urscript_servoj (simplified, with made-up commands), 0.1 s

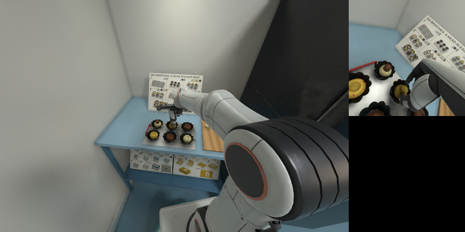R joints -3 -3 117 -9 35 -8, 602 51 919, -1 0 -100, 100 5 -1, 21, tips 21 37 176, 22 96 178, 9 62 102, -14 57 93, -31 56 85. Torso joints 363. Base. Head -10 39. Camera 25 142 1441, 76 -14 -63, -17 -98 0
servoj([-0.0551, -0.0537, 2.0335, -0.1608, 0.6100, -0.1436])
rq_move(216)
set_thumb([0.021, 0.037, 0.176])
set_index([0.022, 0.096, 0.178])
set_middle([0.009, 0.062, 0.102])
set_ring([-0.014, 0.057, 0.093])
set_little([-0.031, 0.056, 0.085])
set_torso([0.363])
set_base([0.000, 0.000, 0.0000])
set_head([-0.1749, 0.6815])

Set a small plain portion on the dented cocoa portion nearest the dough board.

servoj([-0.0537, -0.0599, 2.0189, -0.1657, 0.6341, -0.1525])
rq_move(215)
set_thumb([0.021, 0.036, 0.176])
set_index([0.021, 0.095, 0.178])
set_middle([0.009, 0.062, 0.105])
set_ring([-0.014, 0.058, 0.093])
set_little([-0.030, 0.056, 0.085])
